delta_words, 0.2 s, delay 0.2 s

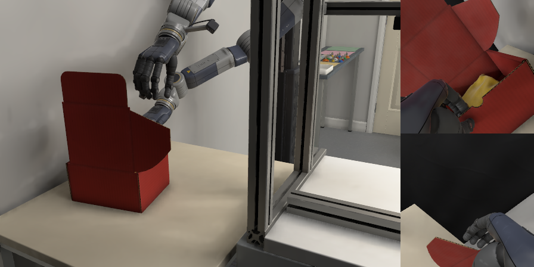R -102 237 950, -10 98 -17, -42 -20 -88, 49, tips 15 15 125, 21 78 126, 4 79 125, -12 80 122, -28 82 109. L -178 447 1111, -15 94 -30, 44 34 83, 0, tips 14 -42 122, 17 -55 124, 3 -55 124, -13 -54 122, -27 -57 108. Base. Camera 549, -1 34 94, 100 3 0

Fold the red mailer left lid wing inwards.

R right 7 down 7 near 31 tipaway 3 ccw 12 close 13t500505500i500496500m500497500r500495500l500496500 L right 0 tipaway 0t503482492i502517493m500501500r500501500 B500500500
